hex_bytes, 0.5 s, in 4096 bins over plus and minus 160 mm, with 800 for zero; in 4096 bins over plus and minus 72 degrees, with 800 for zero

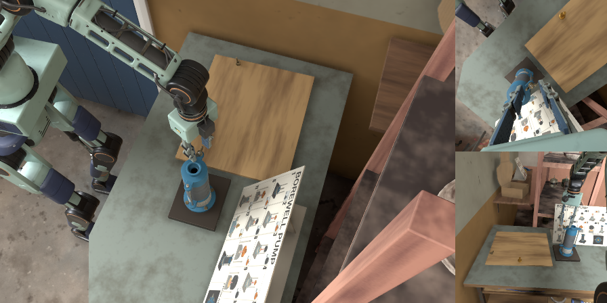R -92 1001 511, 0 100 0, 69 0 72, 40. Base. Camera 2054, -2 89 45, 100 2 0

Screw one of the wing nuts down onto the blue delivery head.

7FD7FC8018047FC6E8DB4800800800
